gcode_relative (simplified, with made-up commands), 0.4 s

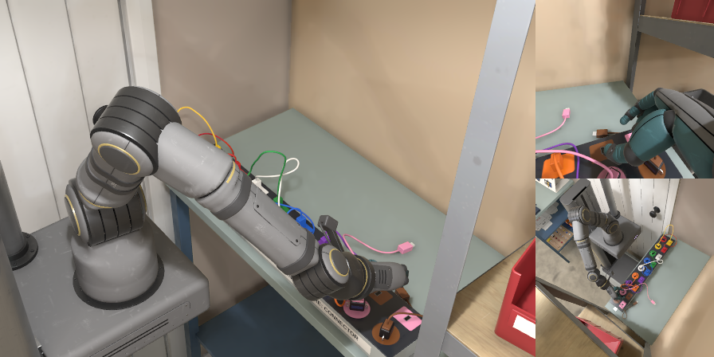R 380 -287 976, 42 47 -78, 74 -68 -2, 21, tips 13 16 104, 13 62 105, 6 36 62. Base. Camera -251 -778 1838, 48 59 -65, 78 -62 1

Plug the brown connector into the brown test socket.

G91 G1 X43.8 Y1.9 Z-10.7 A-9.6 B12.1 C2.5 S20.7
